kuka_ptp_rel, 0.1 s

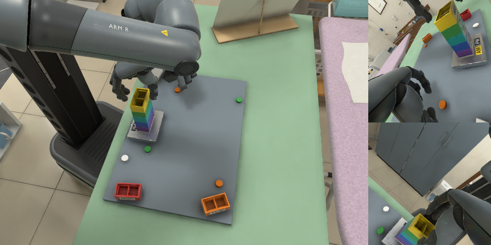R joints 95 41 -108 76 -55 97 19, 475 -101 155, 1 3 -100, -91 -42 -2, 49, tips 16 13 124, 27 79 125, 6 79 125, -13 41 62. L joints 20 42 -54 121 13 -68 38, 487 62 51, 5 8 -100, -87 49 0, 15, tips 17 -24 107, 26 -68 109, 6 -44 75, -13 -41 67. Torso joints 727. Base. Camera 800 -404 674, -30 46 -83, 86 52 -2

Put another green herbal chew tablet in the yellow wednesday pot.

R: PTP_REL {A1 1.20, A2 -0.03, A3 0.23, A4 1.25, A5 -2.23, A6 0.94, A7 -3.99}
R: GRIP(50.1)
L: GRIP(15.0)
